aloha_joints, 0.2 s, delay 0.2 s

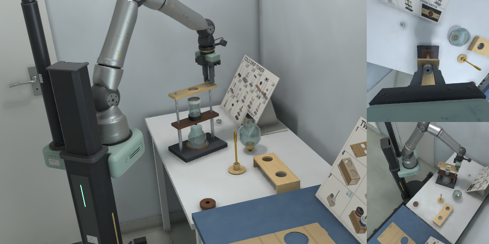R joints 21 23 -10 104 5 53 -5, 473 -242 306, 0 0 -100, -48 -88 0, 26. Torso joints 550. Base. Camera -1237 -926 954, 82 40 -41, 40 -91 -9
[0.370, 0.408, -0.177, 1.809, 0.093, 0.930, -0.090, 0.24, 0.550, 0.000, 0.000, 0.000]

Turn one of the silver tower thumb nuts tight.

[0.218, 0.427, -0.374, 1.810, 0.197, 0.940, 0.762, 0.00, 0.550, 0.000, 0.000, 0.000]
